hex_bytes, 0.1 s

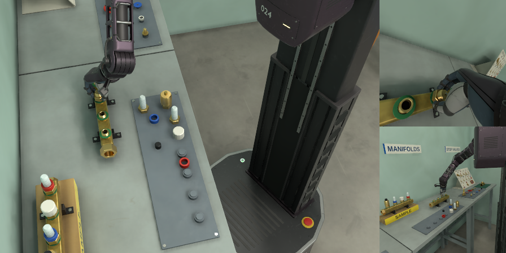R -262 1039 885, 1 100 0, -86 1 52, 23, tips 13 21 104, 21 56 105, 5 57 105, -8 36 47, -18 34 43. Base. Camera 1123, 0 80 60, 100 0 0

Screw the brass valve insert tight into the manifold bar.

7FA801808800800AB5E618008008008008008008008008008008008007FC80C801800800800
